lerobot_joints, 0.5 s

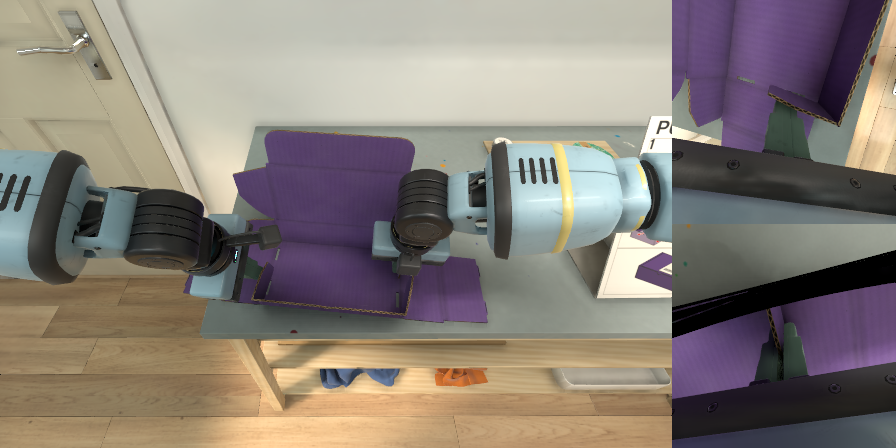R joints 112 28 -109 102 70 -70 87, 508 -115 23, 21 -3 -98, -12 -99 0, 2. L joints 122 42 -118 121 62 -52 -7, 470 132 63, 32 -23 -92, -93 9 -35, 0. Torso joints 422. Base. Head 0 50. Camera 181 0 526, 65 0 -76, 0 -100 0
{"right_j1.pos": 111.9, "right_j2.pos": 28.0, "right_j3.pos": -108.6, "right_j4.pos": 102.2, "right_j5.pos": 69.7, "right_j6.pos": -70.0, "right_j7.pos": 87.0, "right_grip.pos": 2, "left_j1.pos": 122.0, "left_j2.pos": 41.6, "left_j3.pos": -117.9, "left_j4.pos": 121.3, "left_j5.pos": 61.6, "left_j6.pos": -52.0, "left_j7.pos": -7.2, "left_grip.pos": 0, "t1.pos": 422.3, "forward.pos": 0.0, "left.pos": 0.0, "turn_left.pos": 0.0, "pan.pos": 0.1, "tilt.pos": 49.8}

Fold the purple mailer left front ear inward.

{"right_j1.pos": 110.9, "right_j2.pos": 27.7, "right_j3.pos": -109.1, "right_j4.pos": 101.4, "right_j5.pos": 69.7, "right_j6.pos": -69.2, "right_j7.pos": 86.4, "right_grip.pos": 3, "left_j1.pos": 119.2, "left_j2.pos": 34.0, "left_j3.pos": -116.6, "left_j4.pos": 123.1, "left_j5.pos": 56.0, "left_j6.pos": -55.8, "left_j7.pos": 3.7, "left_grip.pos": 3, "t1.pos": 421.8, "forward.pos": -0.1, "left.pos": 0.0, "turn_left.pos": 0.0, "pan.pos": 0.1, "tilt.pos": 49.8}
